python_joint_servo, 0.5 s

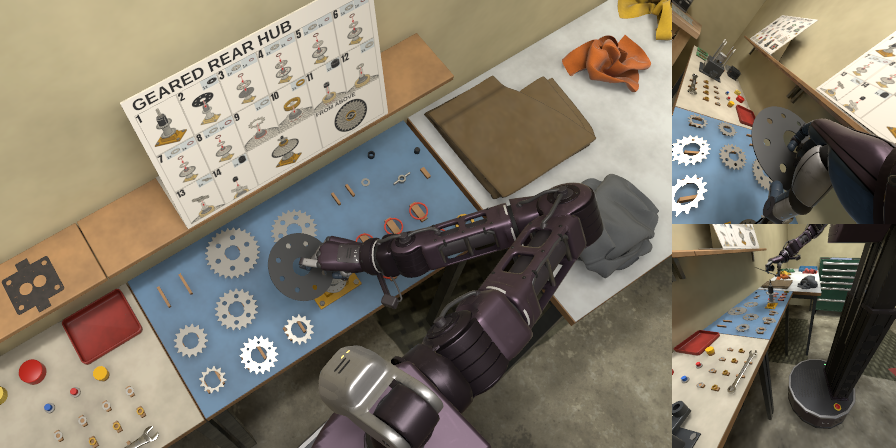R joints 24 80 -65 134 -4 -20 66, 373 -161 998, 31 25 -92, 71 58 40, 26, tips 13 13 91, 14 66 91, 5 37 58, -8 35 51, -18 34 46. Torso joints 785. Base. Camera 14 114 2256, 30 -26 -92, -67 -74 -1
arm.servo_j([0.424, 1.396, -1.128, 2.347, -0.072, -0.348, 1.149])
arm.gripper.move(0.026)
arm.move_thumb(0.013, 0.013, 0.091)
arm.move_index(0.014, 0.066, 0.091)
arm.move_middle(0.005, 0.037, 0.058)
arm.move_ring(-0.008, 0.035, 0.051)
arm.move_little(-0.018, 0.034, 0.046)
torso.move(0.785)
base.move(0.000, 0.000, 0.000)

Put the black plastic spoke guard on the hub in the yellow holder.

arm.servo_j([-0.184, 1.515, -0.678, 2.232, -1.316, -0.216, 2.326])
arm.gripper.move(0.022)
arm.move_thumb(0.014, 0.015, 0.090)
arm.move_index(0.014, 0.063, 0.091)
arm.move_little(-0.017, 0.034, 0.046)
